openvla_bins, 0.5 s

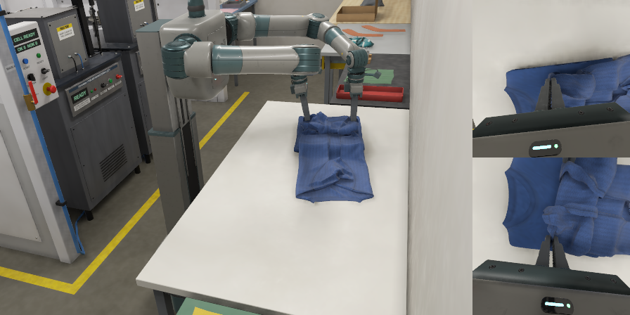R 314 -179 1885, 25 86 44, -16 49 -86, 8. L 505 -171 1840, 7 87 49, -16 49 -86, 3. Base. Camera 1687, -7 -87 -49

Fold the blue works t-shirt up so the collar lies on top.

133 118 155 128 128 128 12 133 117 154 128 128 128 12 128 128 128
